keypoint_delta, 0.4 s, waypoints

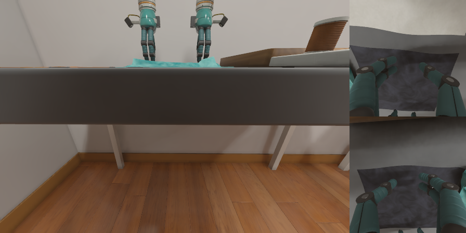R 104 -33 520, 0 100 0, -1 0 -100, 46, tips 0 -32 146, 12 31 147, -12 31 147. L -94 -34 525, 1 100 0, 1 0 100, 46, tips 0 32 146, 12 -31 147, -12 -31 147. Base. Head 0 23. Camera 1, 0 39 92, 100 0 0

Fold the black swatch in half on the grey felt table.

R501514500500501505499501496t500499500i500501500m500501500 L500515500501500505501500496t500500500i500500500m500499500 B500500500
